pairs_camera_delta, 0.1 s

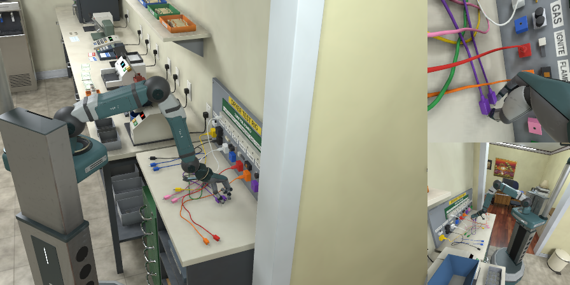R 51 242 1941, 37 92 11, 71 -35 61, 12, tips 14 28 124, 15 66 126, 6 44 74. Base. Camera 2007, 0 -87 -50

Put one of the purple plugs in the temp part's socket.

position x=-6 y=-4 z=+8 rotation rx=+0.0 ry=-0.7 rz=-0.3 grip=-1 thumb thumb_x=+0 thumb_y=+0 thumb_z=+0 index index_x=+0 index_y=-1 index_z=+0 middle middle_x=+0 middle_y=+0 middle_z=+0 | base forward=+0 left=+0 turn_left=+0.0
